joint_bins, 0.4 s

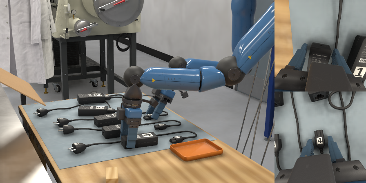R joints -9 -11 112 0 -71 0, 475 -150 870, 50 8 -86, 16 -99 0, 40. L joints -13 32 61 -2 -87 17, 638 100 875, 12 1 -99, 7 -100 -1, 66. Torso joints 738. Base. Camera 940 1422 1445, -24 -93 -28, -97 25 0

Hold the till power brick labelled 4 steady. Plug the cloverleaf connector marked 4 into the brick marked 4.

128 128 128 128 128 128 2 128 128 127 128 128 128 76 128 128 128 128
